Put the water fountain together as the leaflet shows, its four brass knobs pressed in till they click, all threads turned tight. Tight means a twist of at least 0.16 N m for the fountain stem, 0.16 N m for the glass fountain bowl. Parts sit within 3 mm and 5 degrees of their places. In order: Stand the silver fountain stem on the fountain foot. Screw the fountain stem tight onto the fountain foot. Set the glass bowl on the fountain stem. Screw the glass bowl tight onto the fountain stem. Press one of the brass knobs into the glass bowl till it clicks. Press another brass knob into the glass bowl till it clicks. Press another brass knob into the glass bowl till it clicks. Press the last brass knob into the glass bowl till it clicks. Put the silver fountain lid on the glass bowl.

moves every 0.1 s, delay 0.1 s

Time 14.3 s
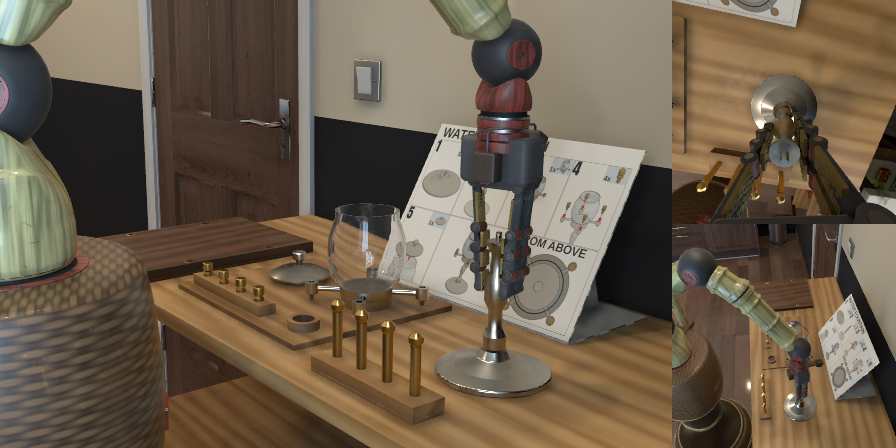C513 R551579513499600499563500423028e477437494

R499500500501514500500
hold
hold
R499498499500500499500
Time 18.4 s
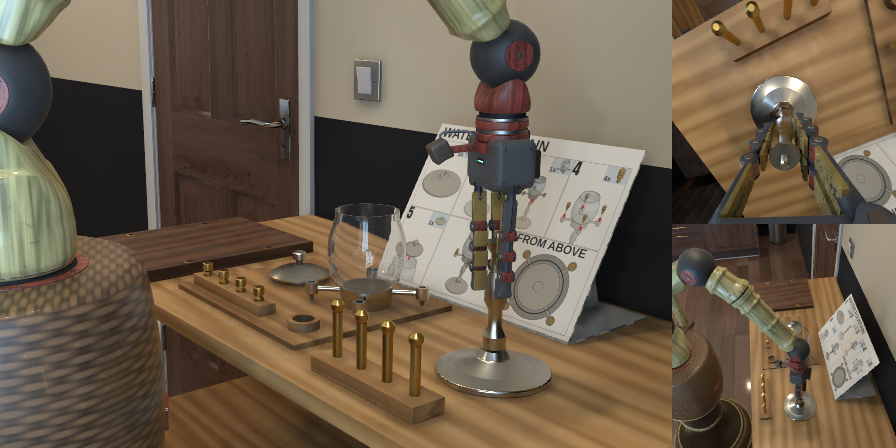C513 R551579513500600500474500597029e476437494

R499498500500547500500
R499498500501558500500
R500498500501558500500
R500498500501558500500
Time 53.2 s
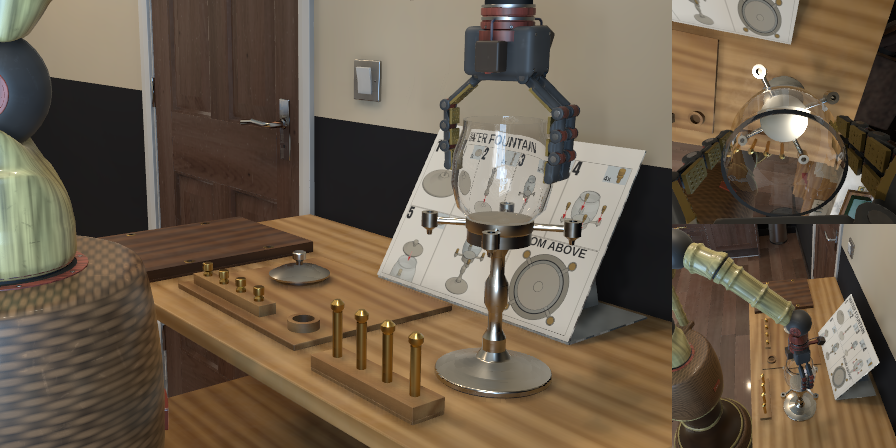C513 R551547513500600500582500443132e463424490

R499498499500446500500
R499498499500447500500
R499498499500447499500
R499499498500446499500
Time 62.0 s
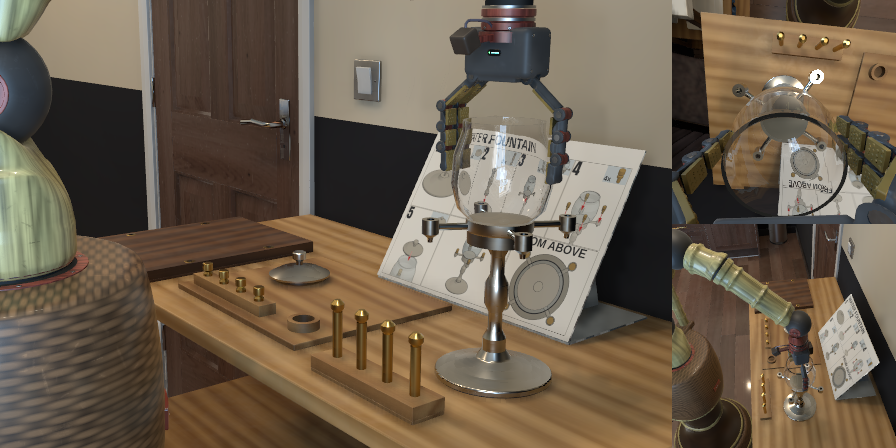C513 R551547513500600500422500563132e463424490

R499499498499442500500
R499499498499443500500
R499499499500443500500
R499498499500442499500
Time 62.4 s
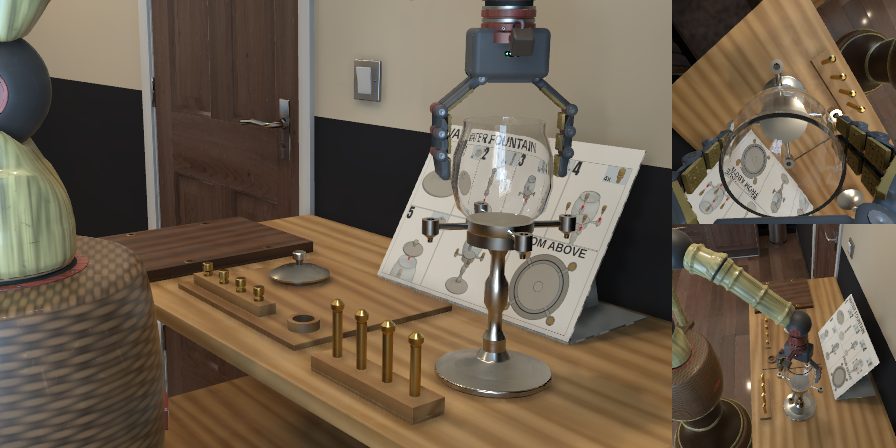C513 R551547513500600500401500485132e463424490

R499498499500442499500
R499498499500443500500
R499499499500443500482
R500499499500442499500
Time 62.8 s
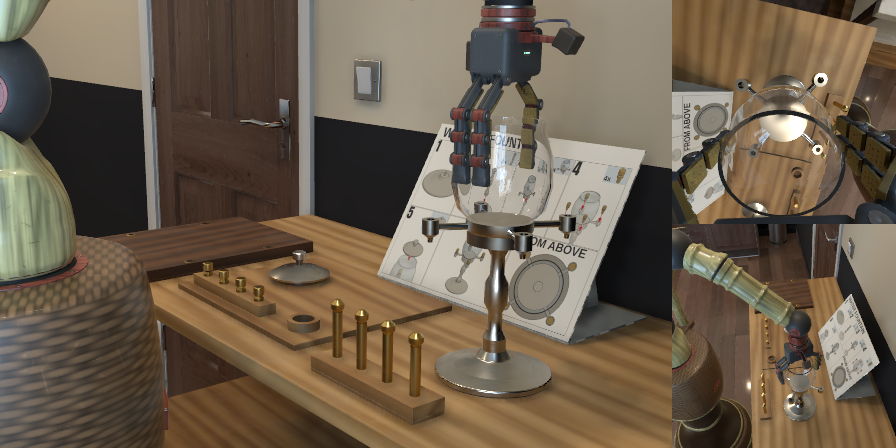C513 R551547513500600500445500416132e463424490

R499498498500446499500
R498498498499466500500
R498498499500487500500
R499499499500498500500
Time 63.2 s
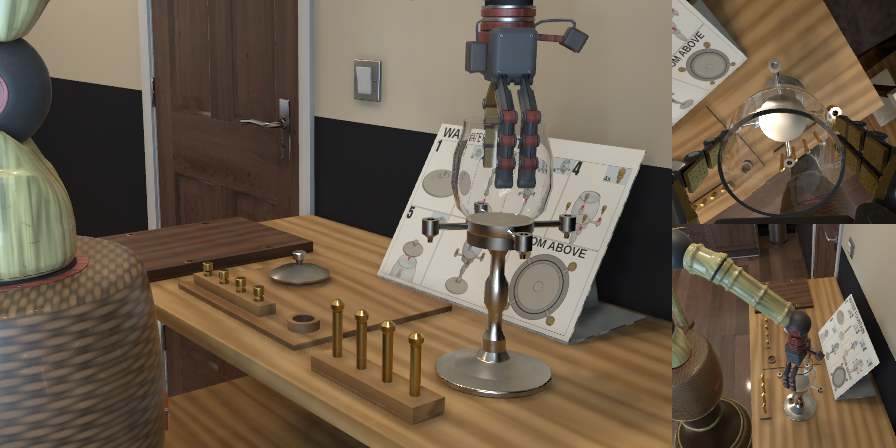C513 R551547513500600500504500400128e463424490

hold
hold
R499499498
hold
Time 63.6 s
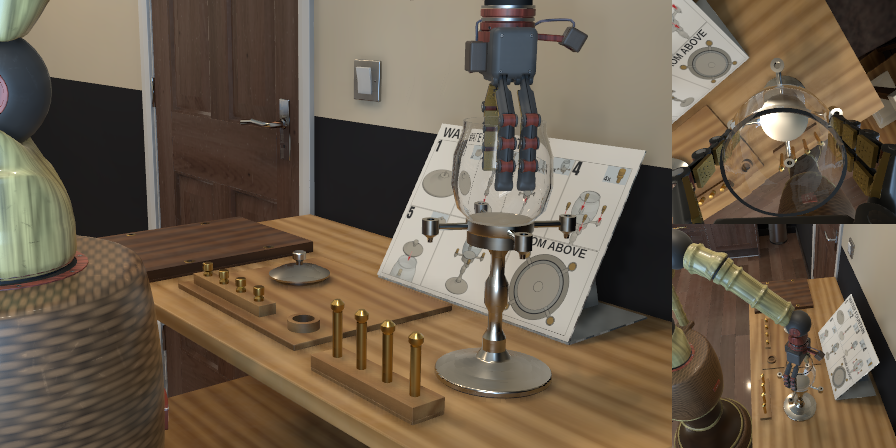C513 R551547513500600500505500400122e463424490

hold
R499499498500523500500
R500499498500545500500
R500499498500555500500
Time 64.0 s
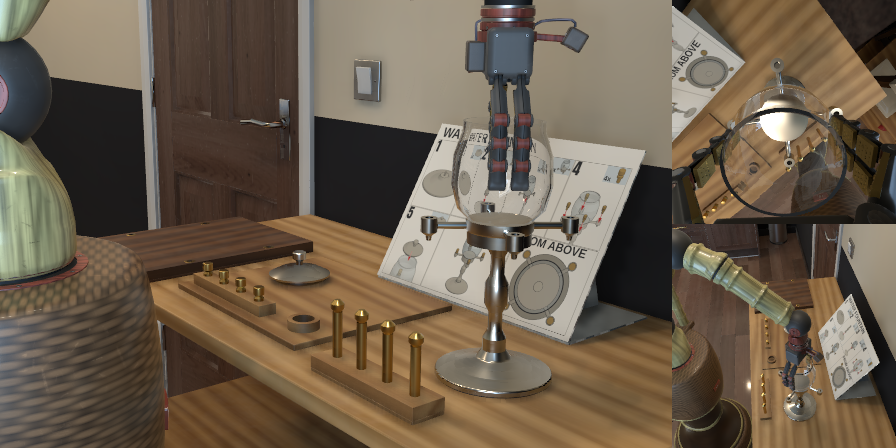C513 R551547513500600500474500404122e462424490

R500499498501555500500
R500499498501556501500
R500499498501556501500
R500499498501556500500
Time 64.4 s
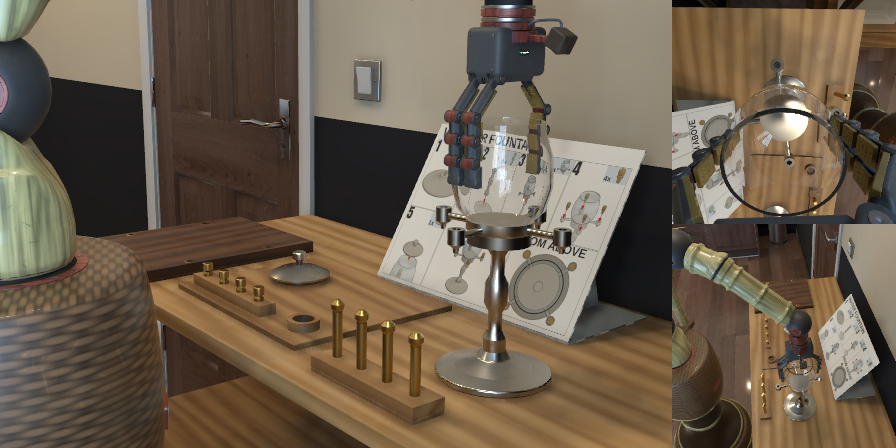C513 R551547513500600500412500452122e463424490

R500499498500556500500
R500499498501556500500
R500499497501555500500
R499499497501555500500
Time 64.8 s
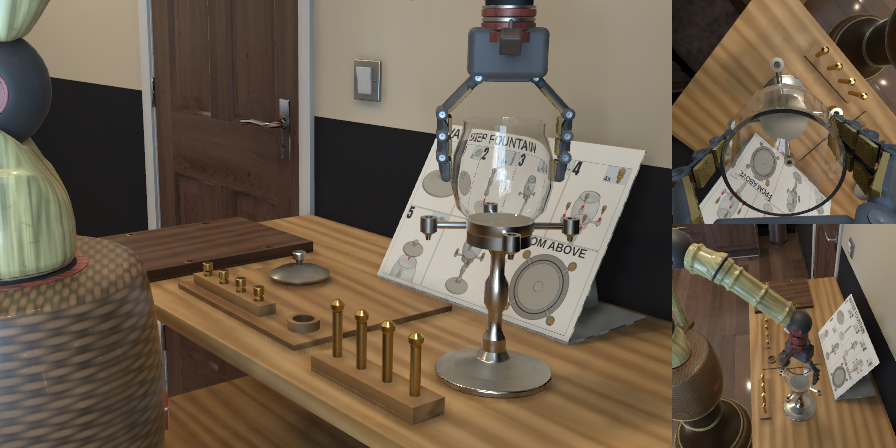C513 R551547513500600500402500521122e463424490

R499499497500556500500
R499499497500556500500
R499499497501556500500
R499499497501556500500
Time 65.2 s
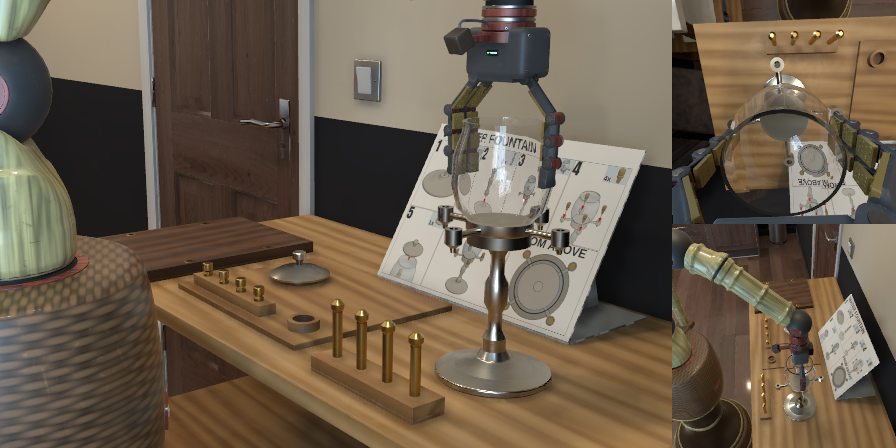C513 R552547513500600500456500590122e463424490

R498499497501555500500
R498499497501555501500
R498499497501556500500
R498499498501556500500
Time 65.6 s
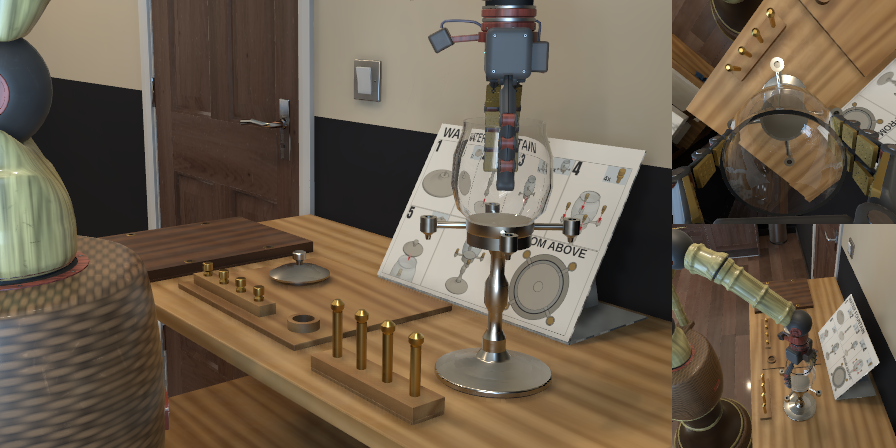C513 R552547513500600499524501597122e463424490

R498499498502556500500
R498499498502555500500
R498499498502555499500
R498499498501556499500
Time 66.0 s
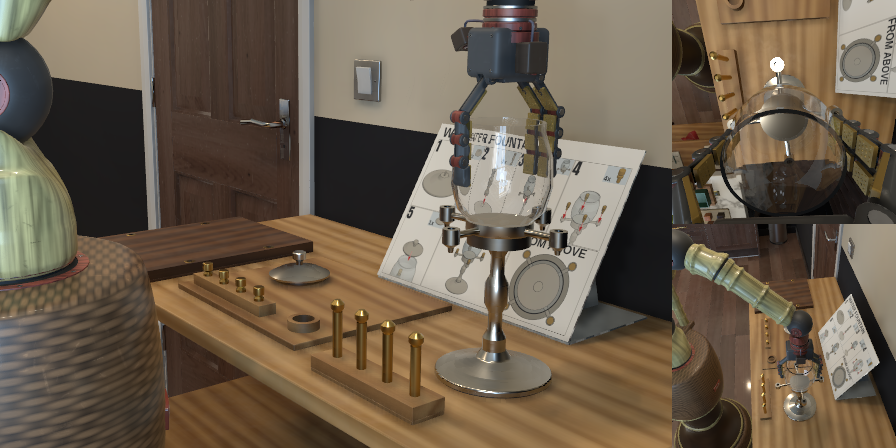C513 R551547513499600499587501550122e463424490

R498499499501555499500
R498499499501547499500
R499499499501537499500
R499499499501526499500
